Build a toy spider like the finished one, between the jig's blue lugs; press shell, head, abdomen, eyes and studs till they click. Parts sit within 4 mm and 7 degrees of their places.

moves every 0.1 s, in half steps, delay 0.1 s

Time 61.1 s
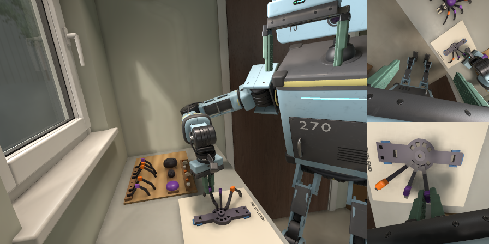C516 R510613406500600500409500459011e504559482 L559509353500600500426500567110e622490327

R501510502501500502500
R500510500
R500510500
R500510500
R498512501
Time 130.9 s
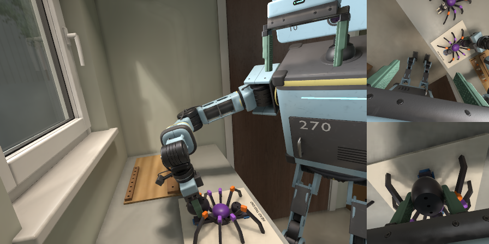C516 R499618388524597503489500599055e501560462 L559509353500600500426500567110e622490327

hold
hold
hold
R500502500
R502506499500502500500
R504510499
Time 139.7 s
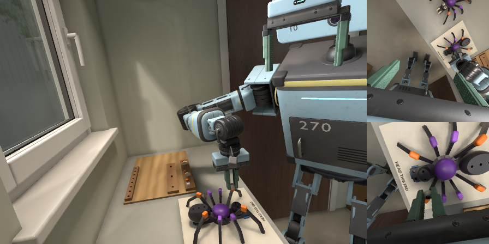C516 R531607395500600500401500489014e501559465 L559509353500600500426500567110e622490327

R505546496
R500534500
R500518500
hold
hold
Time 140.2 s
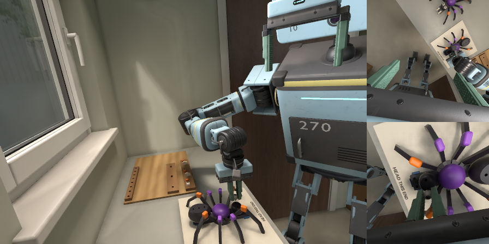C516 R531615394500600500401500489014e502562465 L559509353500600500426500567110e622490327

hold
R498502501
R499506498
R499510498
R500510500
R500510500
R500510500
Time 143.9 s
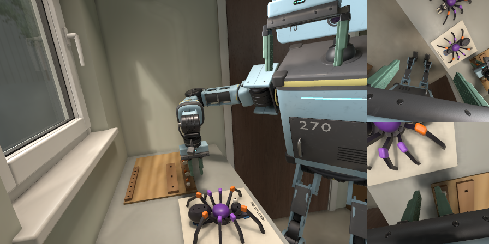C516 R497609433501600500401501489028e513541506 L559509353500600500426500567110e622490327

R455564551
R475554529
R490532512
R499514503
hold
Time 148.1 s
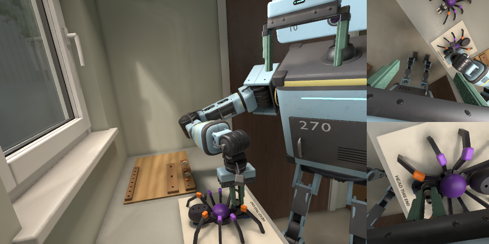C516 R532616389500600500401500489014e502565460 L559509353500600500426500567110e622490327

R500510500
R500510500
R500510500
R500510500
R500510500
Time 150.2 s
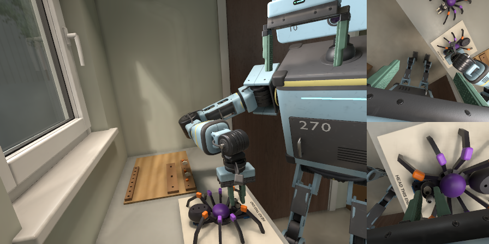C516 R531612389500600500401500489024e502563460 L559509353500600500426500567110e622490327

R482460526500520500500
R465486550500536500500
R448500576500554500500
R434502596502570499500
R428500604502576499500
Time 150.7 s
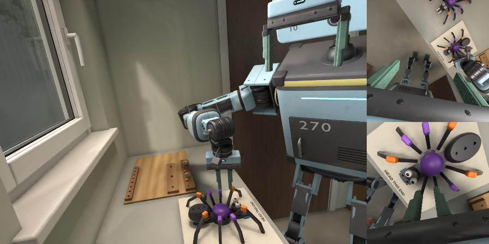C516 R520607405500600500405500530024e503556480 L559509353500600500426500567110e622490327

R427500605500578500500
R427500605500580500500
R425502608502580499500
R425512608502578499500
R430528602501574502500
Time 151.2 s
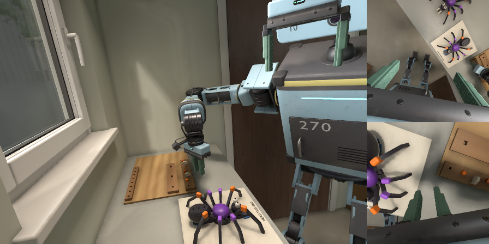C516 R500608435501600500452501588024e515538509 L559509353500600500426500567110e622490327

R441554587501564502500
R454572565500548500500
R472560539502528499500
R489536517503512501500
R500516504
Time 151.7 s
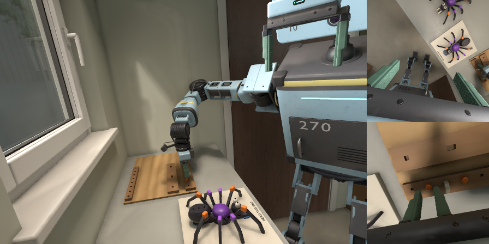C516 R489622450501600500489500599024e518534513 L559509353500600500426500567110e622490327

hold
hold
hold
R499508498
R497516499498498501500
R499522498
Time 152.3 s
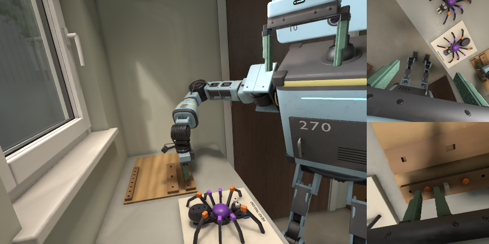C516 R489623450500600500489500599024e518535513 L559509353500600500426500567110e622490327

R500524500
R500516500
R500506500500500500476
hold
hold
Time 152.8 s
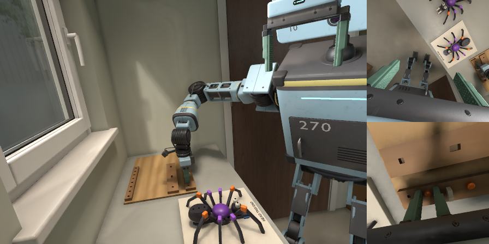C516 R489628450500600500489500599013e517536512 L559509353500600500426500567110e622490327

hold
R500498500
R500486500
R499470498
R500440494
R500414483
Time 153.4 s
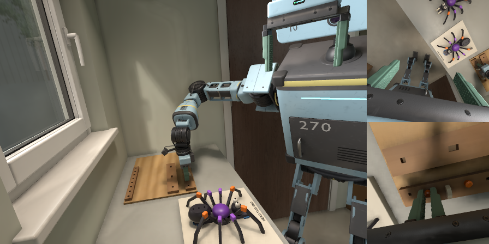C516 R489623450500600500489500599012e518534513 L559509353500600500426500567110e622490327

R504420454
R507442422
R509470394
R509492379e444568414
R511500372e446564397
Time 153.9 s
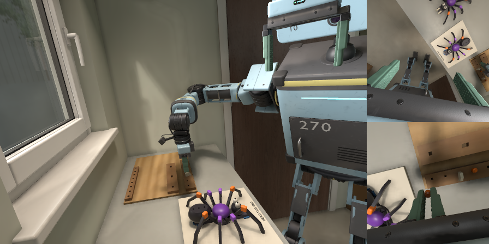C516 R491607430500600500489500599012e510544501 L559509353500600500426500567110e622490327

R510498368
R511502372
R511502378
R509504396
R507510422
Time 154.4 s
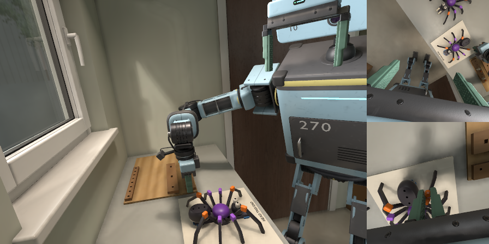C516 R494607396500600500489500599012e501558470 L559509353500600500426500567110e622490327

R504520455
R502524482
R500516496
hold
hold
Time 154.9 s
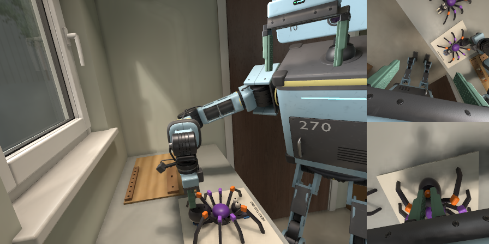C516 R494611387500600500489500599012e501561464 L559509354500600500426500567110e622490327

hold
hold
R499506503
R501510502
R500510500
R500508500
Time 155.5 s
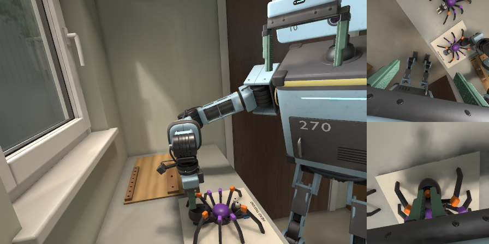C516 R494612387500600500489500599012e501561464 L559509353500600500426500567110e622490327

R500510500
R500510500
R500512500
R500512500
R501514502
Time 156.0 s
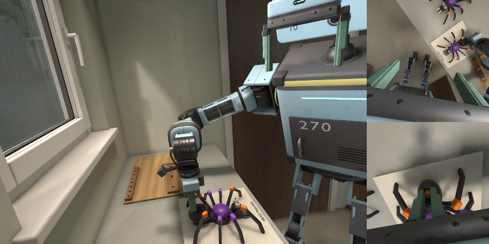C516 R494614387500600500489500599012e502562464 L559509354500600500426500567110e622490327

R501518502
hold
hold
R500508500
R500502500502502499512
R500500500
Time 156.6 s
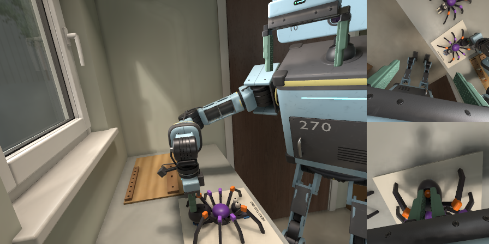C516 R494615387500600500489500599013e502562464 L559509353500600500426500567110e622490327

R500500500500500500500
hold
R500498500
R500486500e496488501
R498474501
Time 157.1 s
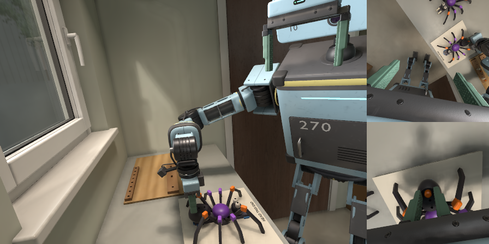C516 R494614387500600500489500599024e501561464 L559509353500600500426500567110e622490327

R500468504
R501468513
R496478536
R492492563
R492500591
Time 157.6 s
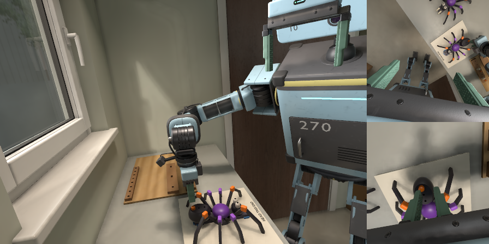C516 R494607395500600500489500599024e501557472 L559509353500600500426500567110e622490327

R491502611
R490500619
R488500620
R488500620
R490500619499500498503
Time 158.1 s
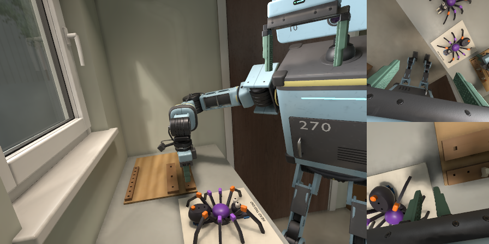C516 R491607428500600500489500599024e510544502 L559509353500600500426500567110e622490327

R490500619
R488502620
R489514618e557438555
R489530611e551454543
R492552591
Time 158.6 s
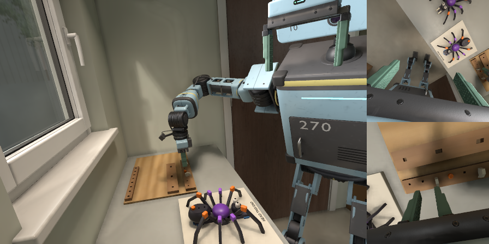C516 R488611460500600499489501599027e526526520 L559509353500600500426500567110e622490327

R494566569503500501500
R496554540
R499530515
R501512504500500500500
hold
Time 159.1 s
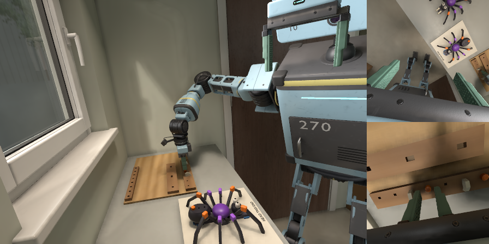C516 R487622470500600500489500599027e527525520 L559509353500600500426500567110e622490327

hold
hold
R499510498
R500518500
R500524500
R500524500
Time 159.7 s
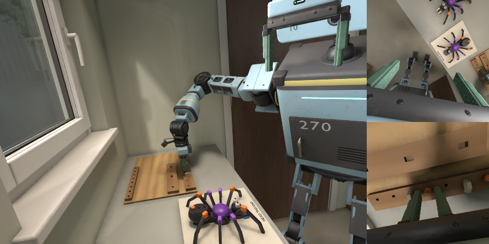C516 R487625470500600500489500599027e525526519 L559509353500600500426500567110e622490327

R500516500
R500506500500500500473
hold
hold
hold
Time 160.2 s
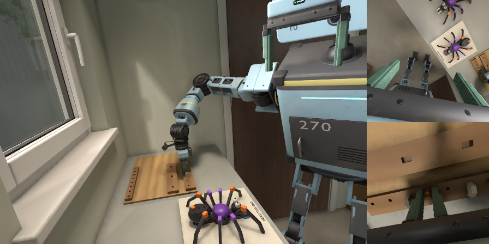C516 R487628470500600500489500599012e525527519 L559509353500600500426500567110e622490327

R500498500
R500488500
R499474498
R499444492
R501420480
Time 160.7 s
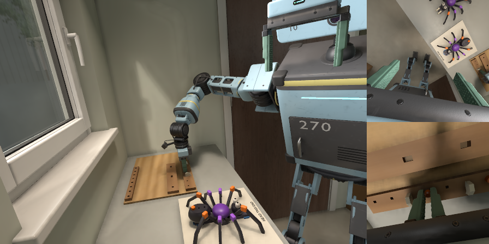C516 R487623470500600500489500599012e527525520 L559509353500600500426500567110e622490327

R506414455
R512424425
R515452400
R517480387
R516494380
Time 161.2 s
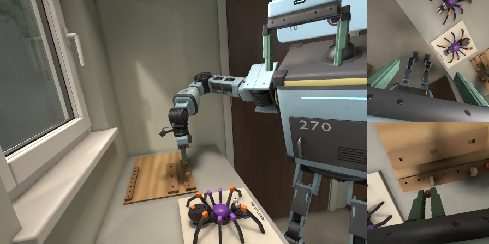C516 R490605451500600500489500599012e521530515 L559509353500600500426500567110e622490327

R518500380
R518502378
R518500378e447568405
R518500378
R516500380
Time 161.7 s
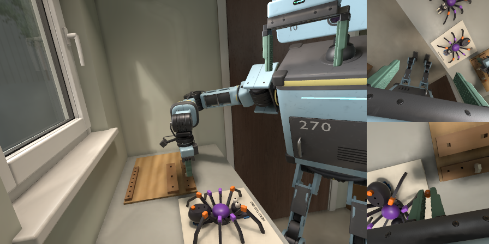C516 R495604418500600500489500599012e505550490 L559509353500600500426500567110e622490327

R519502386
R517504393
R512514418
R509528445
R505530473
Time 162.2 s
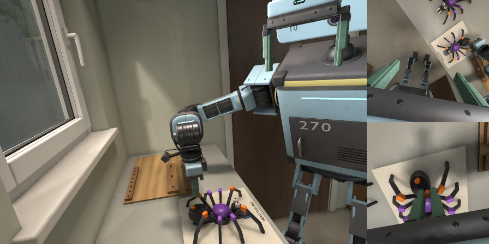C516 R499606390500600501489499599012e501560465 L559509353500600500426500567110e622490327

R502526493
R500516500
hold
hold
hold
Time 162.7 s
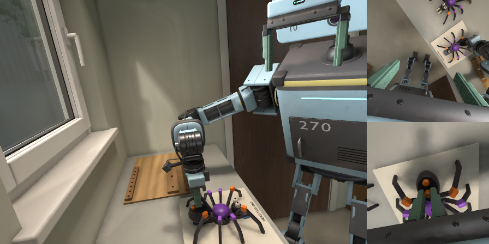C516 R499611388500600500489500599012e502562464 L559509353500600500426500567110e622490327

R501502502
R500508500
R500510500
R500510500
R500508500
R500510500
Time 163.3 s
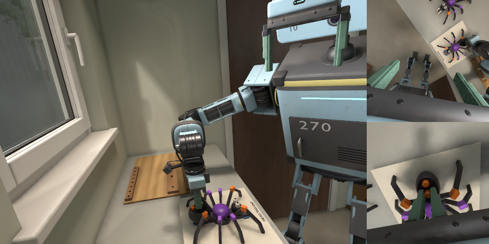C516 R499613388500600500489500599012e502563465 L559509353500600500426500567110e622490327

R500510500
R500510500
R500512500
R500516500
R500518500
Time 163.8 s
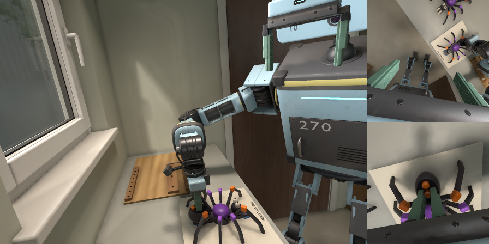C516 R499615388500600500489500599012e502563465 L559509354500600500426500567110e622490327

hold
hold
R498502501
hold
hold
hold
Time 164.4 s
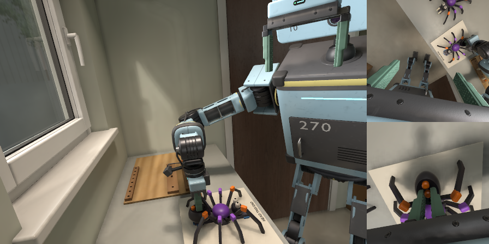C516 R499615388501600500489500599012e502563465 L559509353500600500426500567110e622490327

hold
R499502498
R500502500500500500512
R500500500
R500492500
R500478500
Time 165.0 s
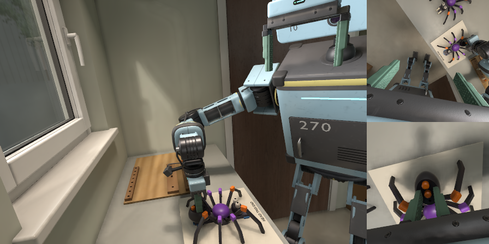C516 R499615388501600500489500599024e502563465 L559509353500600500426500567110e622490327

R500466500
R500460504501500502500
R497466520
R494484545
R489498577
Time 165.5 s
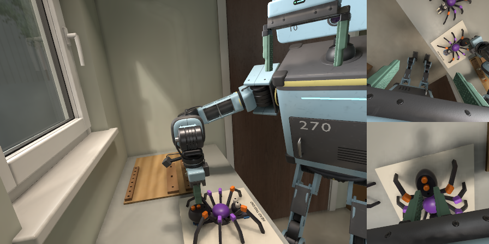C516 R499606391500600500489500599024e501559469 L559509353500600500426500567110e622490327

R486502604
R485500617
R484500622
R482500622
R482500622
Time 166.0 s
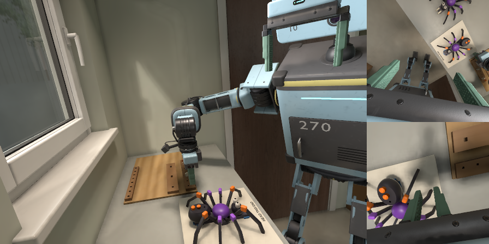C516 R495606421499600500489500599024e509546500 L559509353500600500426500567110e622490327

R483500624
R481500625
R481500625e565420563
R481500625e568430555
R482500622500500500503e566438545
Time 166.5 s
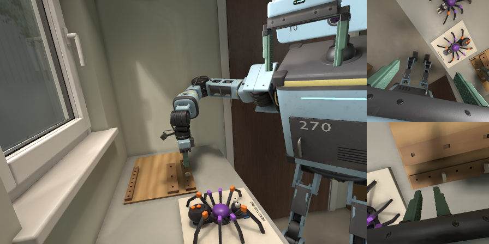C516 R490606456500600500489500599024e527524520 L559509353500600500426500567110e622490327

R483500624e560448535
R482508622e550460526
R484524620e539476517
R486544608
R488564586
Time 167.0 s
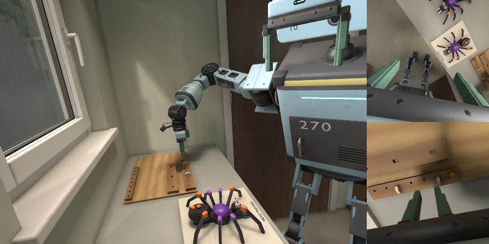C516 R485610489500600500489500599027e539515527 L559510353500600500426500567110e622490327

R490564557
R495546527
R499522509
R501508502
hold
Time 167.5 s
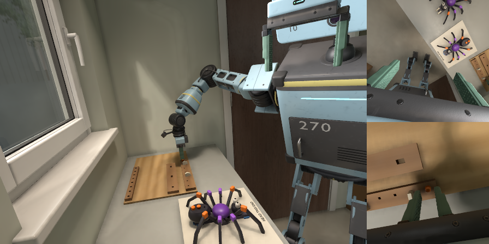C516 R484622500500600500489500599027e536518526 L559509353500600500426500567110e622490327

hold
R502508499
R504518499
R502524499
R500524500
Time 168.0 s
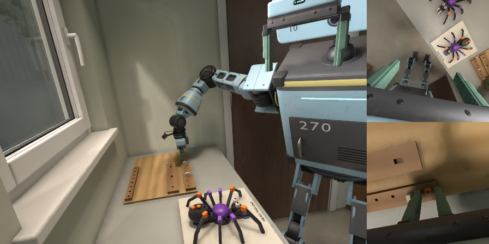C516 R484626500500600500489500599027e535519525 L559509353500600500426500567110e622490327

R500516500
R500506500500502500473
hold
hold
hold
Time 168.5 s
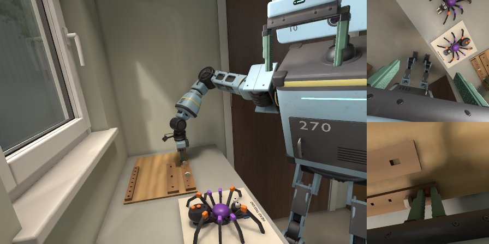C516 R484628500500600500490500599012e534520525 L559509353500600500426500567110e622490327

R499498498
R499486498
R499470498
R501440491
R504416477e535472514
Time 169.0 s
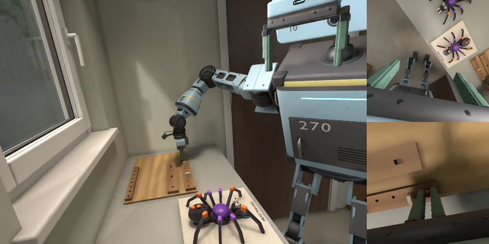C516 R484620499500600500490500599012e537516526 L559509353500600500426500567110e622490327

R510412447
R515426417
R520456394
R521484381
R521498374
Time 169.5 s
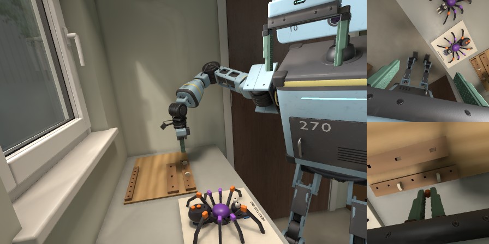C516 R488604475500600501489499599012e536515525 L559509353500600500426500567110e622490327

R522502374
R523502376
R522500374
R522500374
R522502374
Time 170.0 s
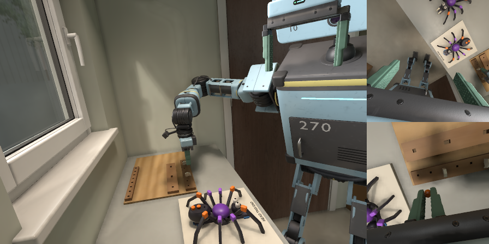C516 R495604440500600501489499599012e517534512 L559509353500600500426500567110e622490327

R522502374e438590410
R522500374e446582397
R522498374498498501500
R524502377
R522500383
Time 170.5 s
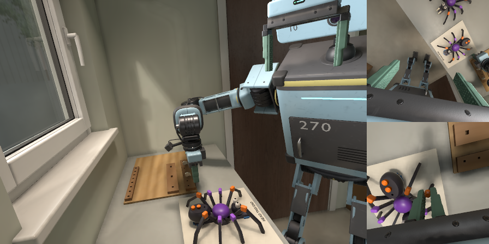C516 R501604406500600500489500599012e503556482 L559509353500600500426500567110e622490327

R519502399
R513514429
R508526459
R504530481
R502528495
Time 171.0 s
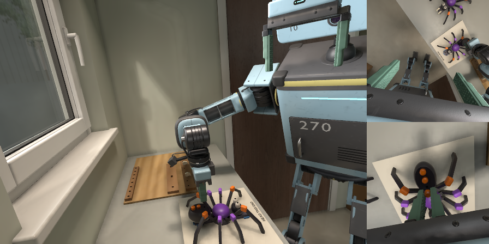C516 R504609388500600500489500599012e502564465 L559509353500600500426500567110e622490327

R500518500
hold
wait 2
R501502502
R501506502
R501510502
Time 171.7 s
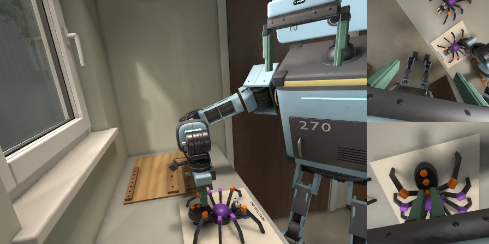C516 R504611388500600500489500599012e503565465 L559509353500600500426500567110e622490327

R500510500
R500510500
R500510500
R500510500
R500510500
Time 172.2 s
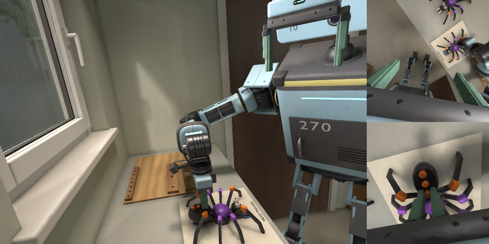C516 R504614389500600500489500599012e503566465 L559509353500600500426500567110e622490327

R500510500
R500514500
R500516500
R500518500
hold
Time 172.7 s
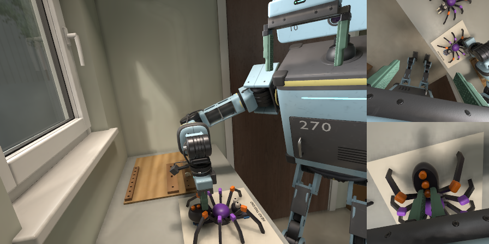C516 R504615389499600499489501599012e503566465 L559509354500600500426500567110e622490327

R497502499
hold
R500502500
hold
hold
hold
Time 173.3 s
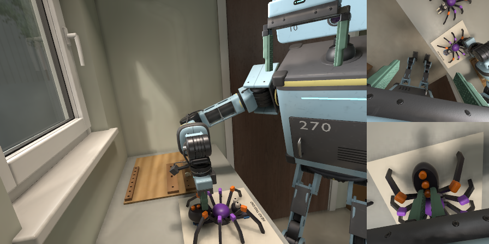C516 R504615389500600500489500599012e503566465 L559509353500600500426500567110e622490327

R500500500500500500512
R500498500
R500484500
R498470501
R499462503502500499500
R498462511
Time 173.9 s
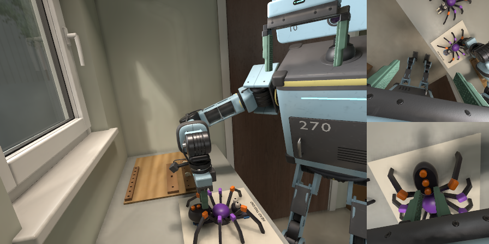C516 R504611389500600500489500599024e503564465 L559509353500600500426500567110e622490327

R493476537
R487492567
R483500596
R480500615
R479500624
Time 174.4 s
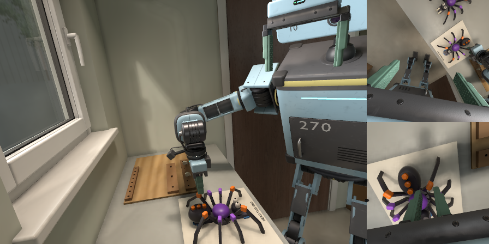C516 R501606406500600500489500599024e505556486 L559509353500600500426500567110e622490327

R479500626
R478500626
R478500626
R478500626
R478498626500500500497e567406562
